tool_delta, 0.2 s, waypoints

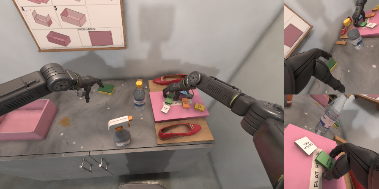R 167 609 466, 0 100 0, -90 0 43, 52, tips 13 7 105, 20 72 106, 5 72 105, -8 33 56, -17 33 50. L -217 465 381, 0 100 0, -45 0 -89, 81, tips 13 10 103, 20 -89 104, 5 -90 106, -8 -34 56, -18 -32 50. Base. Head 2 51. Camera 1466, 0 78 62, 100 0 0

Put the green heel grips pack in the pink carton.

R500500505501499499501t500500500i500500500m500500500r500500500l499499501 L500501500500500501499t500500500i500500501m500500500r500501500l500500500 B500500500 E500500
